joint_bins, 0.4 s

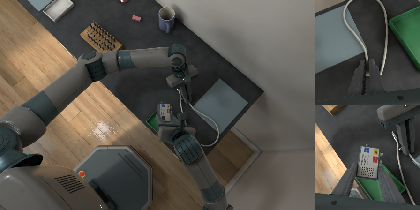R joints 44 25 -44 131 -120 96 38, 498 -4 131, 20 54 -82, 67 -69 -29, 49. L joints 59 18 -59 74 83 -83 -61, 655 -10 17, -15 -51 -85, -96 29 -1, 9. Torso joints 691. Camera 371 -88 1015, 16 16 -97, 69 -72 0

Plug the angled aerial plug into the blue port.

130 125 126 123 126 127 127 76 135 135 131 145 132 123 152 0 128
